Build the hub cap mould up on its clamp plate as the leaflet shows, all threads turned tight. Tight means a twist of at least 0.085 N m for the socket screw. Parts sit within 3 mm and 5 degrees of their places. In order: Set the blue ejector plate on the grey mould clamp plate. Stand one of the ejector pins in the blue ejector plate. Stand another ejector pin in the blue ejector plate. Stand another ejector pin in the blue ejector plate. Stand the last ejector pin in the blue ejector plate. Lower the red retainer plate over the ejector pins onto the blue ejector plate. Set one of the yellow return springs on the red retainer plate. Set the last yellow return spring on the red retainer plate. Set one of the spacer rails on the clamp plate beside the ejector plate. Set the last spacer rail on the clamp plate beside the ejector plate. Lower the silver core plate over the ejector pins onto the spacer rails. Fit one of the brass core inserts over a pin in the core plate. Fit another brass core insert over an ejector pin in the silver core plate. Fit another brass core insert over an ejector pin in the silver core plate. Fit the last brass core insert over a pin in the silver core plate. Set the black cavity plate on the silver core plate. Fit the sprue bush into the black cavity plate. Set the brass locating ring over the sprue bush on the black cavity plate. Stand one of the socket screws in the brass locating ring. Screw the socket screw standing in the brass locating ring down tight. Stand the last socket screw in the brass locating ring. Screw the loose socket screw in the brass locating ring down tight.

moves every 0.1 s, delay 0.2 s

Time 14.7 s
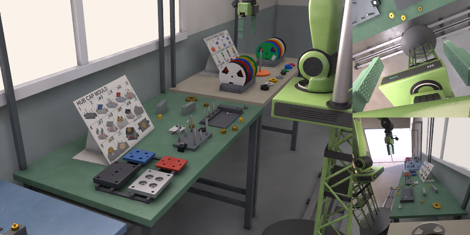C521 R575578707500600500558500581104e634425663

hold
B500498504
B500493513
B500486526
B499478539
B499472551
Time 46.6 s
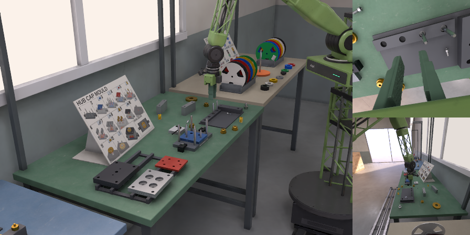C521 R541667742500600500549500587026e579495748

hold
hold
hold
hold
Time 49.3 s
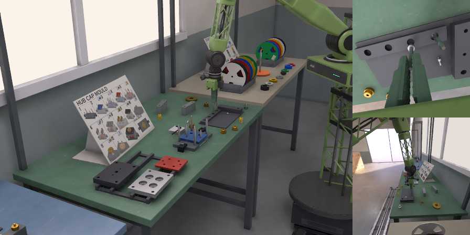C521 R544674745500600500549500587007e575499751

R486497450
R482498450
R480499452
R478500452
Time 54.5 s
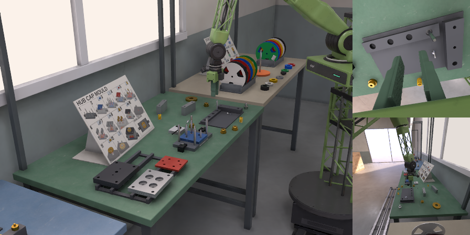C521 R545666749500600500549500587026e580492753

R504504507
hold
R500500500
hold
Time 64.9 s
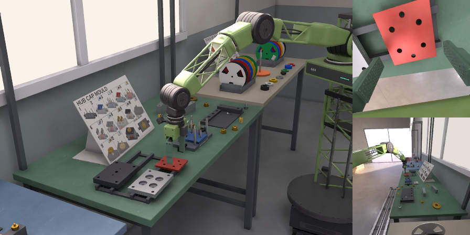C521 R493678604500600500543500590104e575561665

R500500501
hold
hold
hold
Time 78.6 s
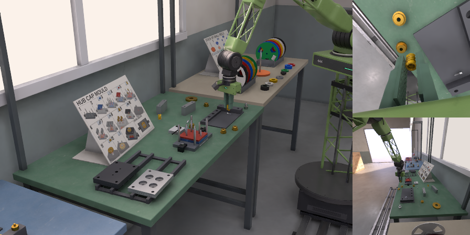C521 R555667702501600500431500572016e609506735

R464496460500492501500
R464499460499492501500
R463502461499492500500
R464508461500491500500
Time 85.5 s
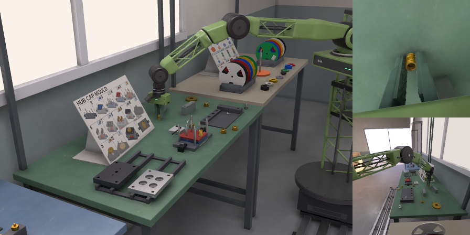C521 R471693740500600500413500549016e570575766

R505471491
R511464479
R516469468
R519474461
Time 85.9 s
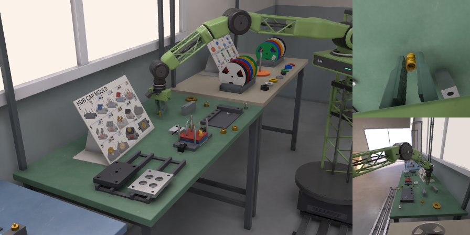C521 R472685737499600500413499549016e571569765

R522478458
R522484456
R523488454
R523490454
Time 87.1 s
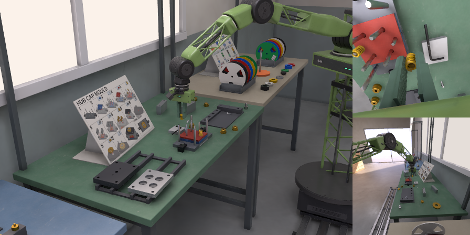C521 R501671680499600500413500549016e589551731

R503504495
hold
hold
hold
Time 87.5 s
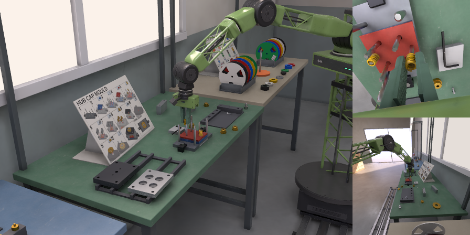C521 R504674675499600499413500549016e591553726

hold
R499504500
R499508500
R500510500
R500509500
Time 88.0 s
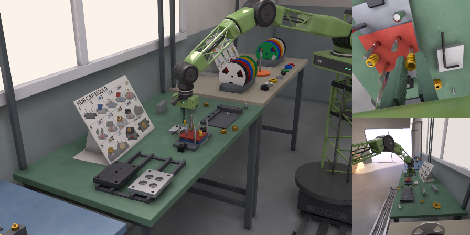C521 R504675675500600499413500549016e591554726

R500513500
R500518500
R500515500
R500508500
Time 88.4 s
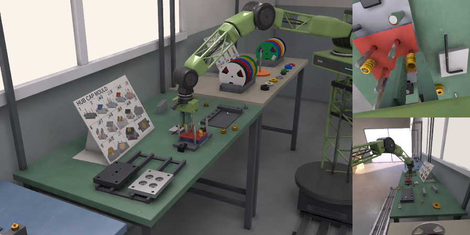C521 R504680675500600500413500549016e590557725

R500503500
hold
hold
R499500500500500500510
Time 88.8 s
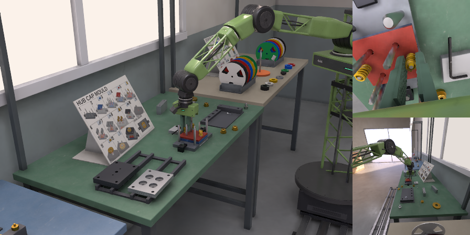C521 R504684675500600499413500549016e589560725

R499500500500500500508
R500500500
hold
R500497500
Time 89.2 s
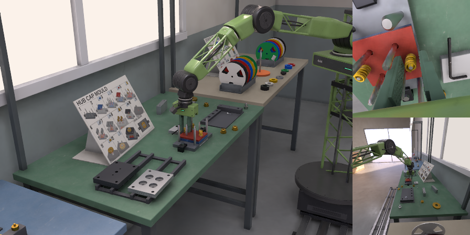C521 R503684675500600499413500549026e589561725

R500486500
R500472501500500500520
R501460507
R502456516
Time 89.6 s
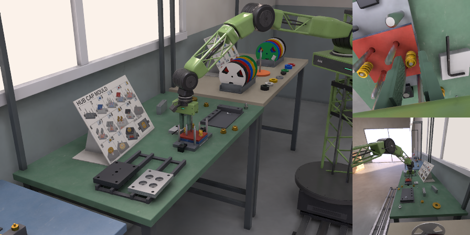C521 R503680675499600499413500549024e590559725

R503457528500501500500
R504463538
R504472546501501499500
R504478550501501499500
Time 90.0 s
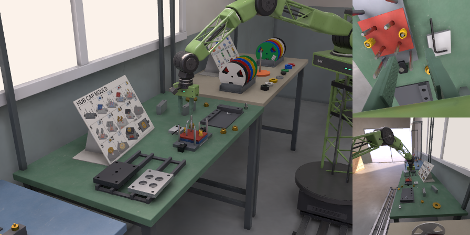C521 R504662684499600499413499550044e592542730

R505484551
R506487553500501500500
R506492554
R505496555500501499500
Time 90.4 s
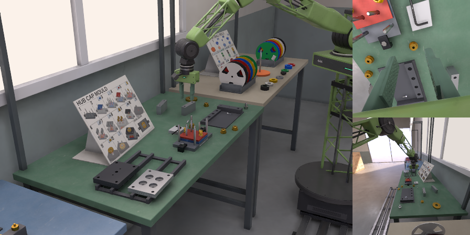C521 R507653705499600500414500550044e593525743

R504500555
R505503555
R506506554501501500500
R505510554
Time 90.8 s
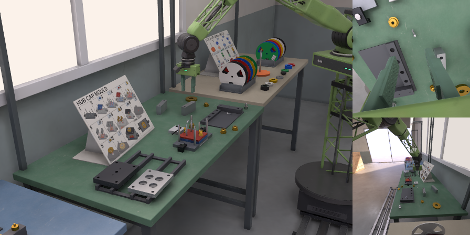C521 R509652729500600499414500552044e593515758

R505517552500501500500
R504522550
R504528545500501500500
R504535538
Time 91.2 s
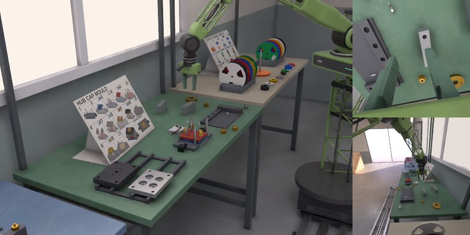C521 R511657752500600499415500553044e590511771

R503537525
R501532513501501500500
R500519504
hold
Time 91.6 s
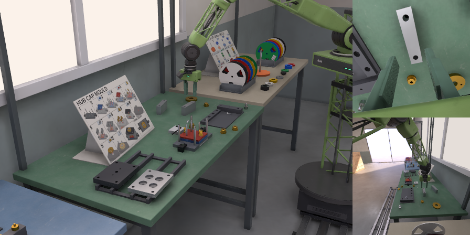C521 R512670766500600499416500553044e585518780

hold
hold
R495509494
R492518489
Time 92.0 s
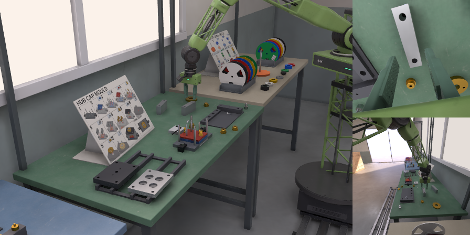C521 R512675767500600500416500554044e583521781

R493523490
R497521496
R500519500
R500517500
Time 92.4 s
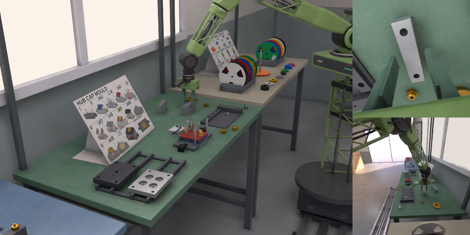C521 R510682764500600500416500554044e581527778

R500509500
hold
hold
R500500500500500500469
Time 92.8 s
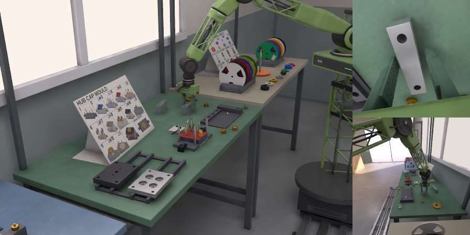C521 R510688764500600500416500554044e578532778

hold
hold
hold
hold
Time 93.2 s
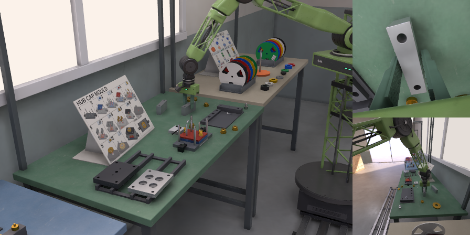C521 R510688764500600500416500554026e578532778

hold
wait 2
R501484496500506500500
R501468489500512500500
R503460475500519500500
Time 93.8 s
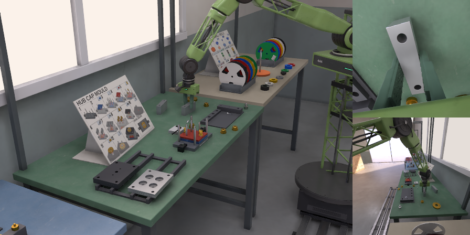C521 R510688764500600500416500554026e578532778

R505464462500524500500
R506471453500527500500
R506475449500527500500
R506480447500527500500
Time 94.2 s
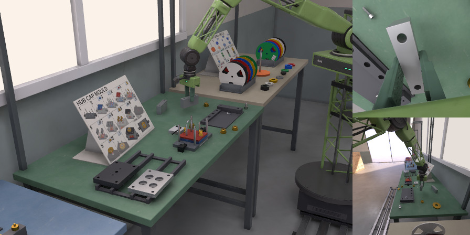C521 R511672751500600500437500578026e584523772

R506483446499527500500
R507484446499528500500
R507487445500528500500
R507489445500527500500
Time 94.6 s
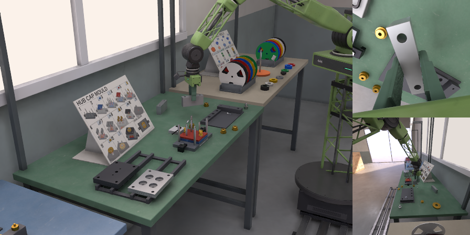C521 R514664728500600500474500597026e590519758

R507490444500527500500
R507492445500527500500
R507495446500527500500
R506499451499525500500
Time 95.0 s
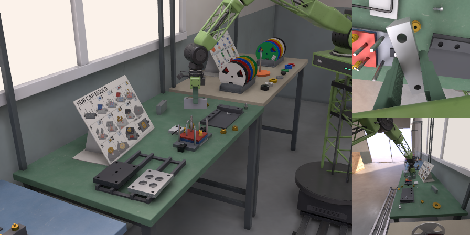C521 R517660704500600501515499599026e595520744

R505502459499521500500
R503502476500512500500
hold
hold
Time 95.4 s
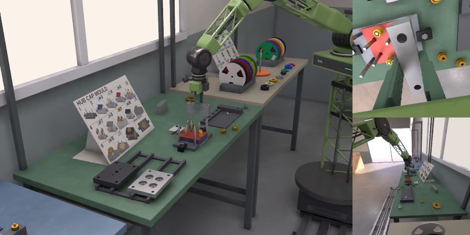C521 R520660684501600500547499588026e599526731

hold
R500503500
R500507500500501500500
R500509500
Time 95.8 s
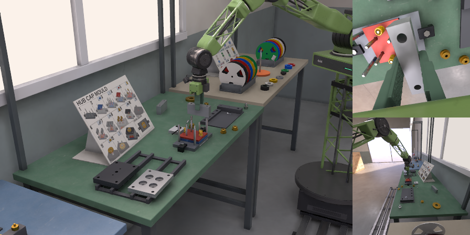C521 R520660684500600500548500588026e599527730

R500509500
R500511501
R500516501
R500520500
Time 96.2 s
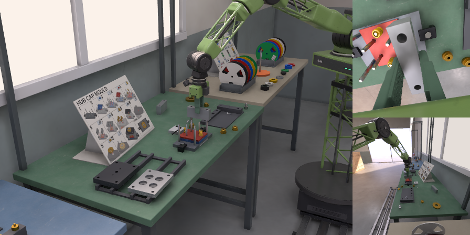C521 R520664684500600500549500587026e598529729

R500521500
R500522500
R500521500
R500520500
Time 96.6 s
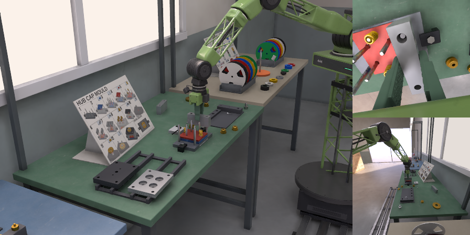C521 R520674684500600500549499587026e596535728

R500518500
R500512501
R500507501
R500503500
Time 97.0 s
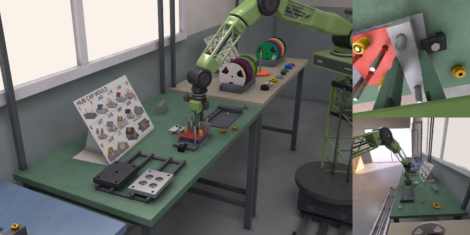C521 R520682684500600500549499587026e594541727

hold
hold
R500500501500500500510
R500500501500500500507
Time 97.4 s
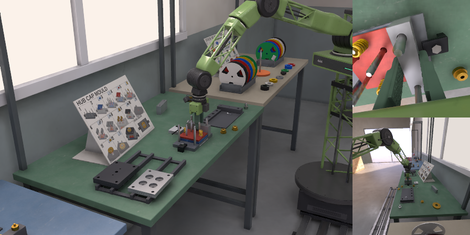C521 R520684684500600500549500587026e594543727

hold
hold
R500498499
R500487500
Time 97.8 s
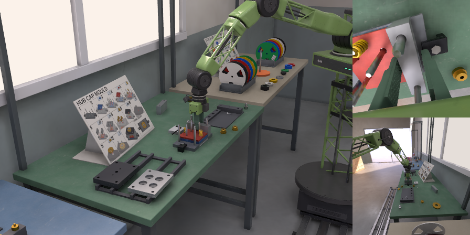C521 R520684684500600500549500587033e594543727

R499474501500501500511
R496464508500506500500
R491463516500512500500
R484468528500517500500
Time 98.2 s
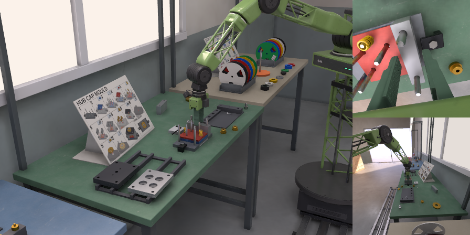C521 R519676684500600500550500586041e595539728

R478475536500518500500
R475483541500519500500
R475488542500519500500
R475491543501519500500
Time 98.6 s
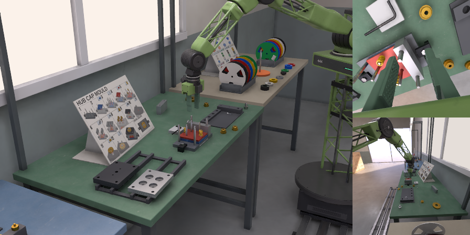C521 R512663697500600500570500571044e594530737

R474494543501519500500
R473496543500518500500
R474497544500518501500
R474499544500519501500
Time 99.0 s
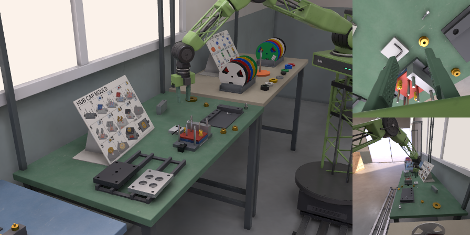C521 R501660716500600501588499548044e589529749

R474502543500519500500
R474505544500518500500
R474506544500518500500
R474507543500519501500
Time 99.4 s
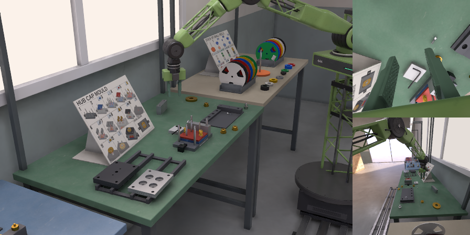C521 R489660735500600500598500522044e583532761

R474512542500519501500
R476517541500518500500
R477521538500518500500
R483526529500517500500
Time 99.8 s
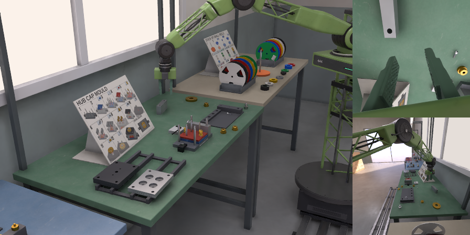C521 R478664754500600500600500494044e576540773

R489527518500514501500
R495518508
R498506502500502500500
hold
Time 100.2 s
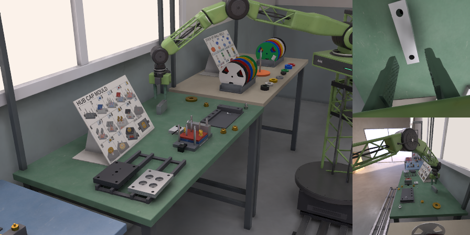C521 R472674764500600500596500473044e571553781

hold
R503507509
R505515517
R504522515
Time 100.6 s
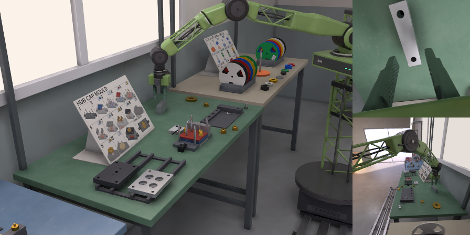C521 R472675765500600500596500471044e570554782

R501523506
R501521501
R500517501
R500509500
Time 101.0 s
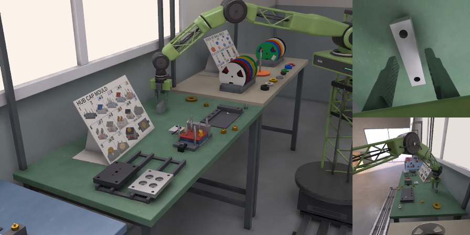C521 R473685770500600500596500471044e569558785

hold
R500499500
R500500500500500501469
hold
